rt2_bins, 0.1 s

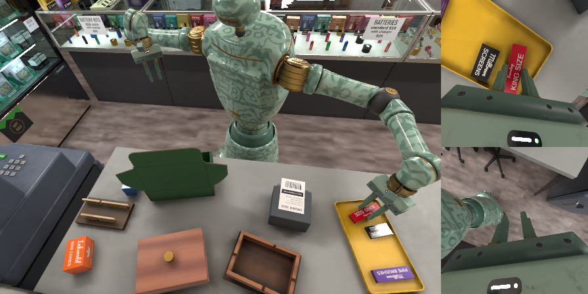R 399 -234 1050, 15 31 -94, 91 -42 0, 26. L 330 667 865, 33 -17 -93, -47 -88 0, 29. Base. Camera 839 537 1601, -45 -44 -78, -64 76 -6

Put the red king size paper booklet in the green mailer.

0 128 128 128 128 128 128 195 130 124 139 128 128 129 194 128 128 128
